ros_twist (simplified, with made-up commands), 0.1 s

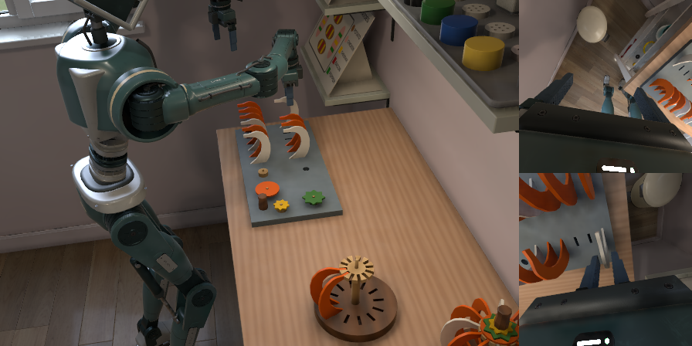R 575 -27 981, 0 0 -100, 41 91 0, 22. L 507 260 1105, 0 0 -100, 0 -100 0, 110. Base. Camera -308 -1430 1902, 38 71 -59, 85 -52 -7

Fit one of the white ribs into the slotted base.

right_twist: {linear: {x: 0.003, y: 0.003, z: -0.020}, angular: {x: -0.08, y: -0.03, z: 0.00}}
right_gripper: {position: 0.000}
left_twist: {linear: {x: 0.000, y: 0.000, z: 0.000}, angular: {x: 0.00, y: 0.00, z: 0.00}}
left_gripper: {position: 0.110}
cmd_vel: {linear: {x: 0.000, y: 0.000}, angular: {z: 0.00}}
